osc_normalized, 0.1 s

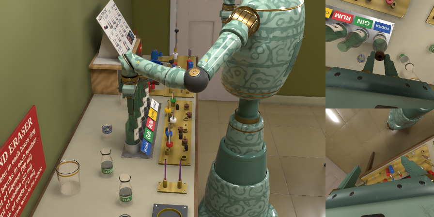R 255 -417 293, -1 0 -100, -1 100 0, 110. L 396 482 209, 0 0 -100, -35 94 0, 25. Base. Camera -300 1708 1011, 36 -79 -50, -91 -41 1

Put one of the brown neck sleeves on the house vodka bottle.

[0.000, 0.000, 0.000, 0.000, 0.000, 0.000, -1.00, 0.002, 0.000, 0.000, 0.000, 0.000, 0.000, 0.25, 0.000, 0.000, 0.000]
